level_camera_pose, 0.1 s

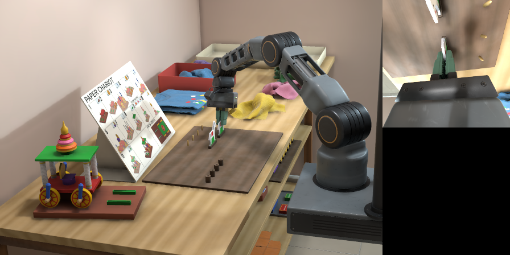R 67 760 2092, -9 96 -26, -94 0 33, 4. Base. Camera 815, -2 35 94, 100 5 0
R517690773491596474406500533004 B500500500

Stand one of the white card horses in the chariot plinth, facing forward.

R517689773491596474406500533005
